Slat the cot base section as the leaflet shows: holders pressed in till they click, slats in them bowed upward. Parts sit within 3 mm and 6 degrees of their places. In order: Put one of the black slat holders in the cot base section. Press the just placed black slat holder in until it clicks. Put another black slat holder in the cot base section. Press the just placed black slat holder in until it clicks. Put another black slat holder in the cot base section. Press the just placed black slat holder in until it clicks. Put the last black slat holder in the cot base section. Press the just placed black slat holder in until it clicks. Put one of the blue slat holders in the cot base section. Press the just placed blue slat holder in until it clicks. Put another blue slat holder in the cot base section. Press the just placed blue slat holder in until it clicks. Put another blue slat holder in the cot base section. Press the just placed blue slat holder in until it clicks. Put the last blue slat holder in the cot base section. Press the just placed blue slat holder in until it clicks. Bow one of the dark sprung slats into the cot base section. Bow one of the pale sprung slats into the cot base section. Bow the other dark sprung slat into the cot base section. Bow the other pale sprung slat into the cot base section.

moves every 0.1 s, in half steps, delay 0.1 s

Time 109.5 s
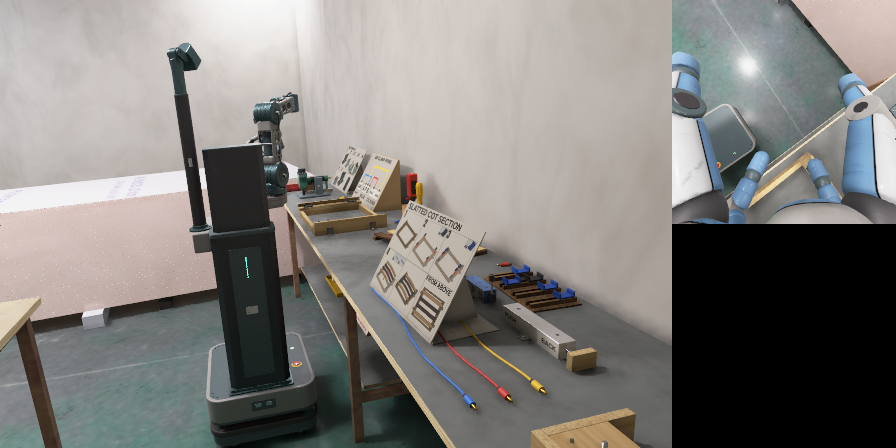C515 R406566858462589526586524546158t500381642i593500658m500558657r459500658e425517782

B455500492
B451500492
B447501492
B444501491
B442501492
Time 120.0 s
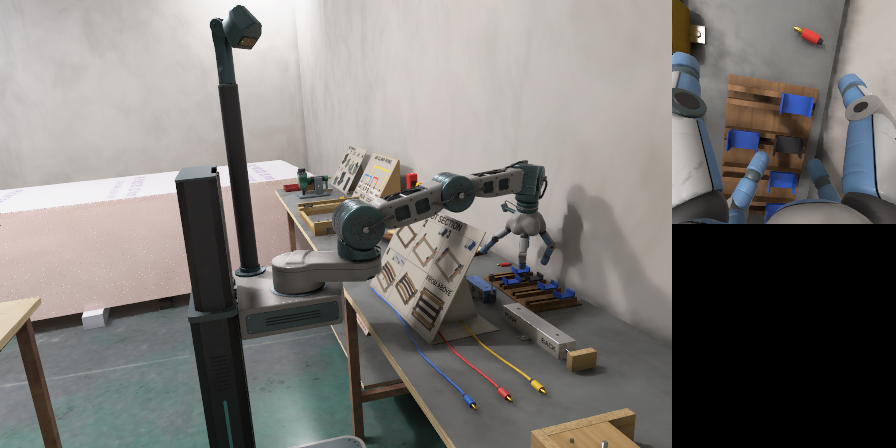C515 R635634605502599516591505460158t500381642i593500658m500558657r459500658e572570564

hold
hold
Re498492501
Re492476501
Re490460506
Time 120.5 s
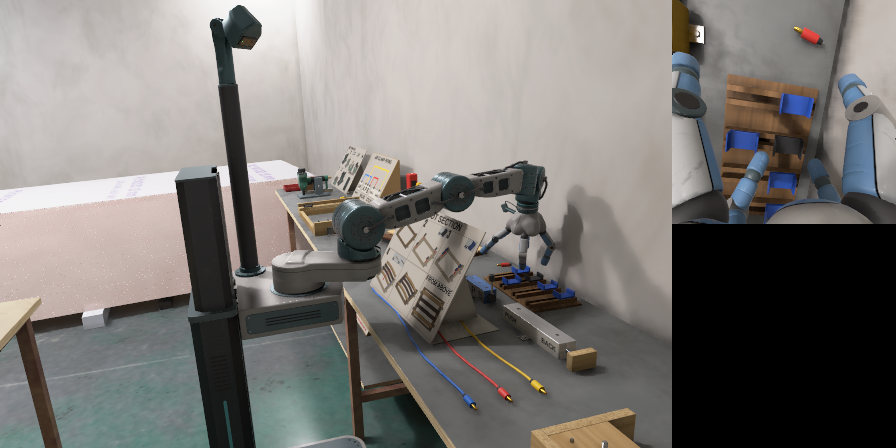C515 R635634605502599517591505460158t500381642i593500658m500558657r459500658e571570564

Re489456511
Re492458516
Re491458521
Re493464525
Re493474525
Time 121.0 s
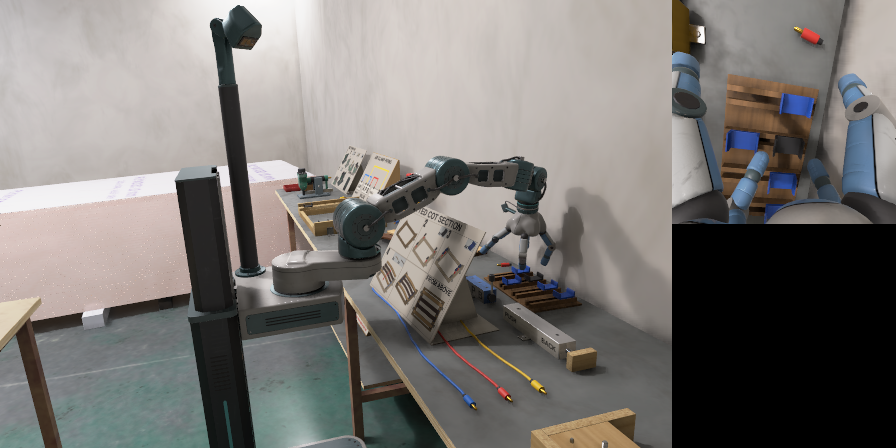C515 R635634605502599517591505460158t500381642i593500658m500558657r459500658e569559568

hold
hold
hold
hold
hold
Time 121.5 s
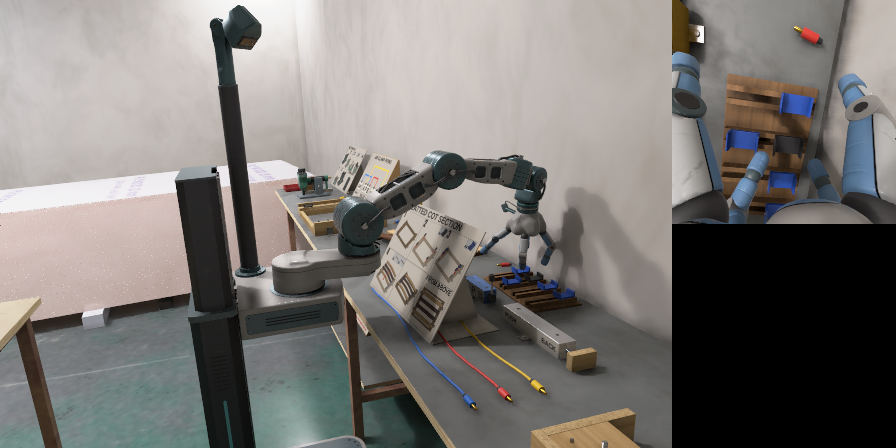C515 R635634605502599517591505460158t500381642i593500658m500558657r459500658e568556571

R503516501500498500500
R505534502
R505540502
R503534501
R500526500
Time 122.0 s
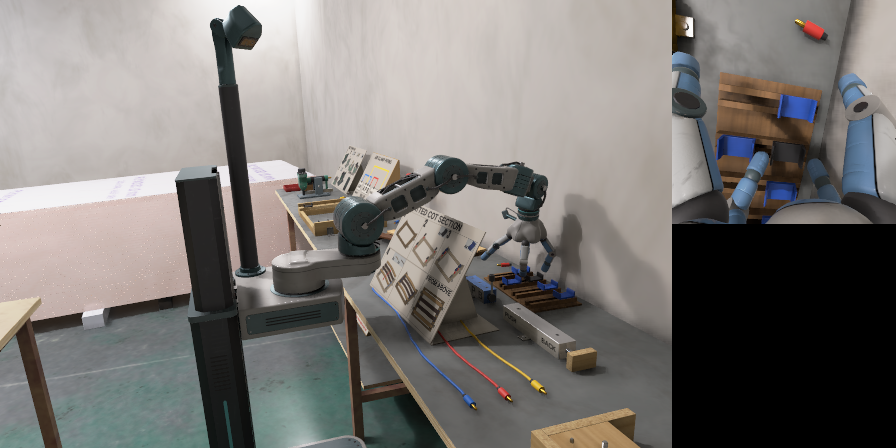C515 R636640605502599517592505461158t500381642i593500658m500558657r459500658e569559571

R500520500
R501512502
hold
hold
hold
Rm500489500r508500500
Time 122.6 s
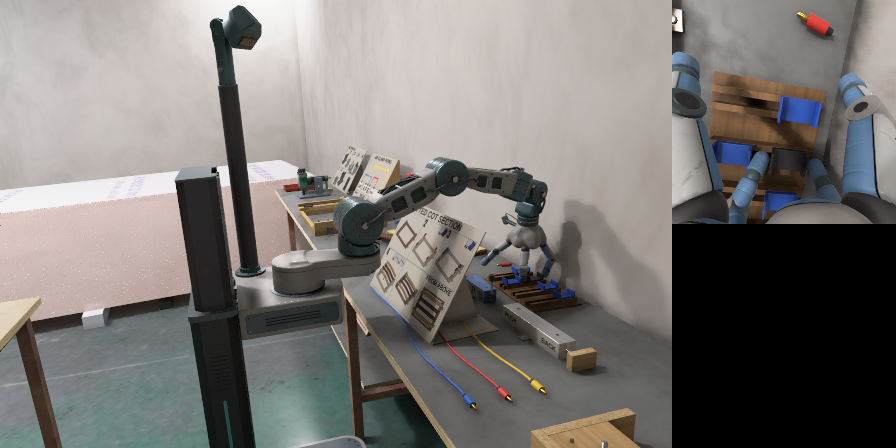C515 R636644605502599517592505461158t500381642i593500658m500558657r459500658e570561572

hold
hold
Rm500493500r509500499
Rm500491499r512500498
Rm500488498r516500496
